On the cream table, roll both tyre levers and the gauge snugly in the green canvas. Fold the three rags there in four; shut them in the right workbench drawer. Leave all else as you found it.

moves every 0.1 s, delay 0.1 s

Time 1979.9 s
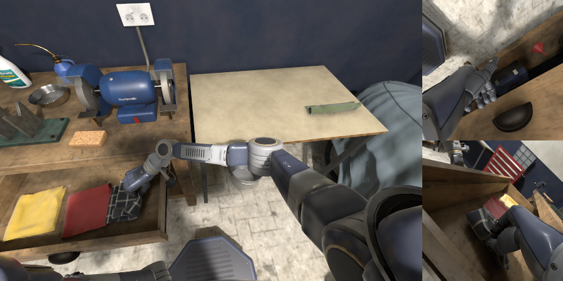C553 R427661307476596486415472455000t515534624i519549625m505548626r488547622l472549609e534603313 L385675250478499598500400499000t564404580i520467603m505464601r492469595l478471572e462634240 E492553

R501505500502498498500
R501505500e495496502
R500505499501499498500e495496501
R500503499e495498500
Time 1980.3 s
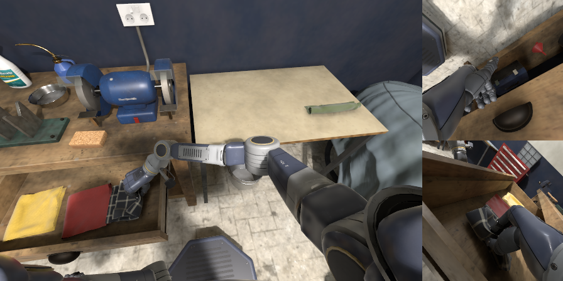C553 R427664307479597488416476452000t515534624i519549625m505548626r488547622l472549609e532602313 L385675250478499597500400499000t564404580i520467603m505464601r492469595l478471572e462634240 E492553

hold
hold
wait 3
Rt497485501
Rt496483501
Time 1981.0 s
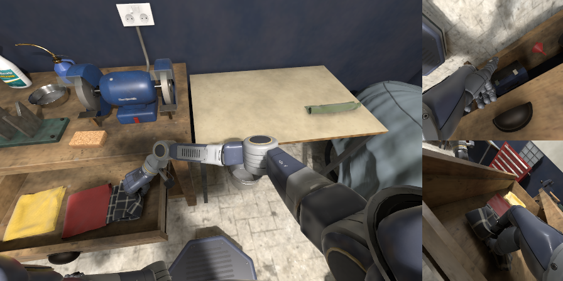C553 R427664307479597488416476452001t514532624i519548625m505548626r488547622l472549609e531602313 L385675250478499598500400499000t564404580i520467603m505464601r492469595l478471572e462634240 E492553

Rt496483501
Rt497483500
Rt497485499
Rt498487499
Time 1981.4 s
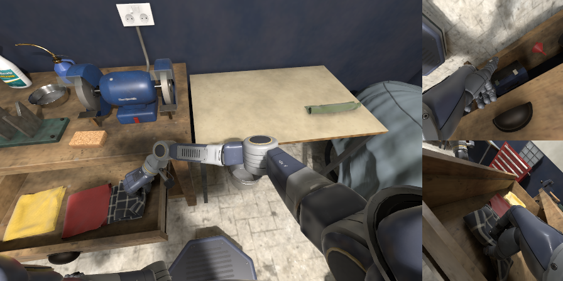C553 R427664307479597488416476452014t510509625i519536619m505541622r488547622l472549609e531602313 L385675250478499598500400499000t564404580i520467603m505464601r492469595l478471572e462634240 E492553

hold
hold
Rt500498500
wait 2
R501499499501500499500
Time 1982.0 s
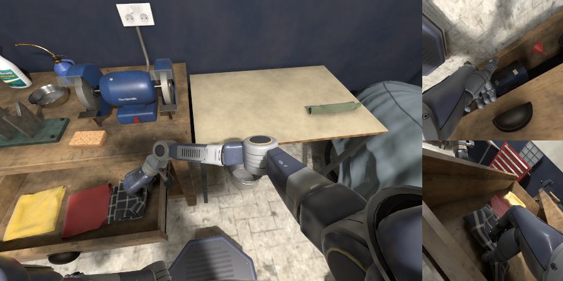C553 R427664307479597488416476452022t509501624i519536619m505541622r488547622l472549609e531602313 L385675250478499598500400499000t564404580i520467603m505464601r492469595l478471572e462634240 E492553

R500497499503501496500
R498495498505503493500
R497494498506505491500
R498494498506505490500
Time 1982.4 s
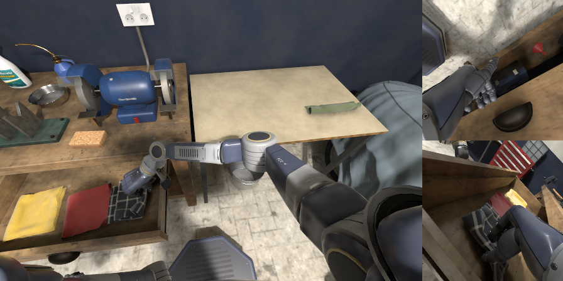C553 R427663307486599493413485454022t509501624i519536619m505541622r488547622l472549609e528596316 L385675250478499598500400499000t564404580i520467603m505464601r492469595l478471572e462634240 E492553

R499496497506505489500
R499498496505506488500
R499499496505506487500
R499499497506506487500e475477498
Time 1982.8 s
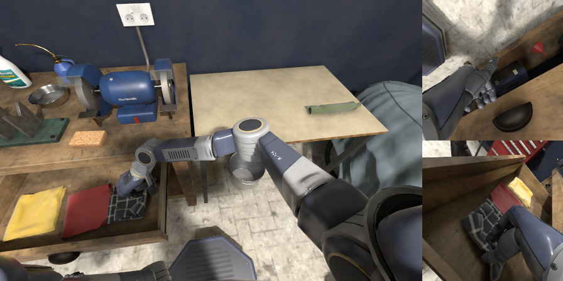C553 R427662306507600502408507462022t509501624i519536619m505541622r488547622l472549609e520587317 L385675250478499597500400499000t564404580i520467603m505464601r492469595l478471572e462634240 E492553

R499499496506506487500
R499499497505506489500
R500499498503503493500
hold
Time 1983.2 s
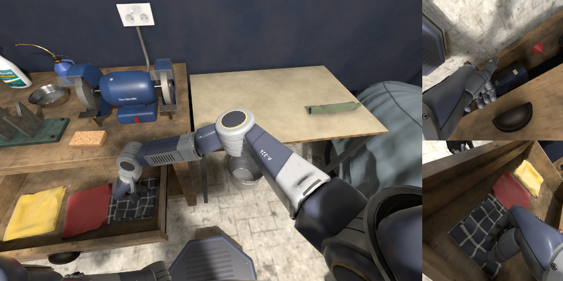C553 R427662305522597507408523469022t509501624i519536619m505541622r488547622l472549609e511580315 L385675250478499597500400499000t564404580i520467603m505464601r492469595l478471572e463634240 E492553

R501499499
hold
hold
R502488500500502501500
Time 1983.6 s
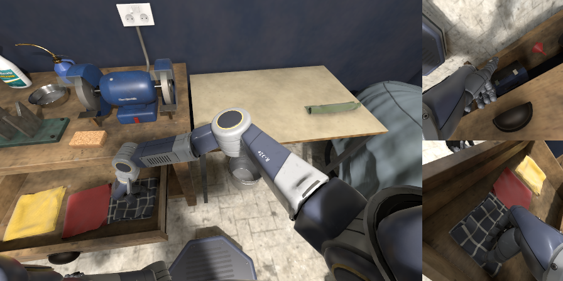C553 R427662305523597508408524469022t509501624i519536619m505541622r488547622l472549609e511580315 L385675250478499598500400499000t564404580i520467603m505464601r492469595l478471572e462634240 E492553

R503477500500503502500
R504472501500503503500e510482510
R505473501499503503500e509483509
R508474505499503502500
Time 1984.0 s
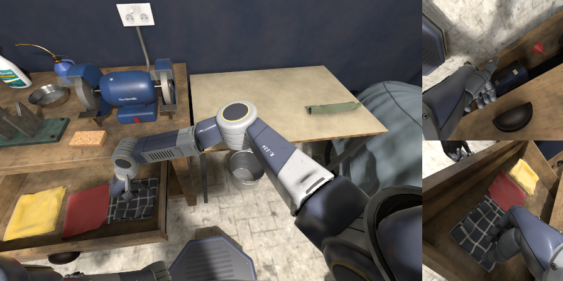C553 R428651305520598506406521474022t509501624i519536619m505541622r488547622l472549609e515573319 L385675250478499598500400499000t564404580i520467603m505464601r492469595l478471572e462634240 E492553

R511476509500503501500
R513477511500503501500
R513477511499503502500
R513477510499503502500e516488507
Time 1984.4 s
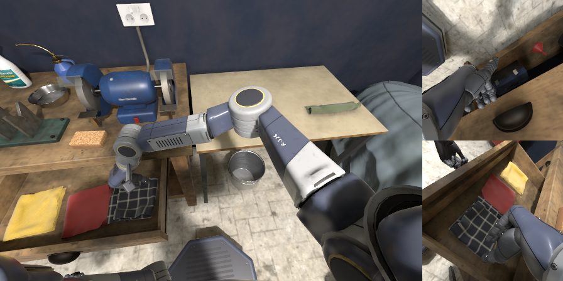C553 R432642309518598505404519477022t509501624i519536619m505541622r488547622l472549609e523569323 L385675250478499598500400499000t564404580i520467603m505464601r492469595l478471572e462634240 E492553

R513477510500503501500e515486506
R512480510500502500500e515487505
R511484509500502500500
R511485510500502500500
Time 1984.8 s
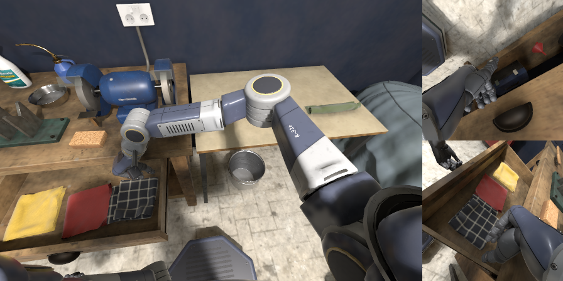C553 R437632314517599504403517481022t509501624i519536619m505541622r488547622l472549609e530562325 L385674250478499597500400499000t564404580i520467603m505464601r492469595l478471572e462634240 E492553

R510486508500502500500
R506492505
R503497501
hold
